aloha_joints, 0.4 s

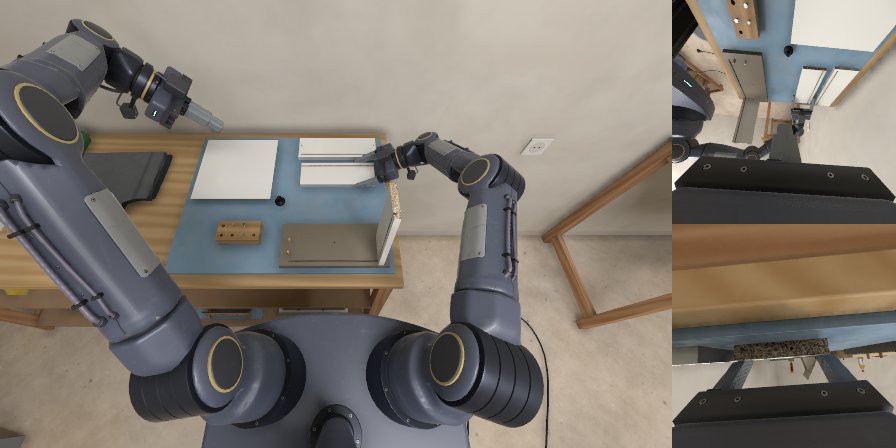R joints 16 84 13 39 28 70 64, 649 -75 25, 0 86 -50, -100 -1 0, 90. L joints 8 35 -17 64 32 92 66, 541 263 313, 0 -71 -71, 100 0 0, 0. Torso joints 569. Base. Head 0 60. Camera 41 1 746, 50 0 -87, 0 -100 0
[0.136, 0.609, -0.291, 1.114, 0.566, 1.610, 1.153, 0.00, 0.271, 1.461, 0.222, 0.687, 0.485, 1.215, 1.112, 0.82, 0.569, 0.000, 0.000, 0.000, 0.002, 1.045]

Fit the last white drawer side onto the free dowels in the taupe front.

[0.136, 0.608, -0.291, 1.115, 0.566, 1.609, 1.152, 0.00, 0.266, 1.439, 0.222, 0.704, 0.486, 1.215, 1.122, 0.72, 0.570, 0.000, 0.000, 0.000, 0.003, 1.044]
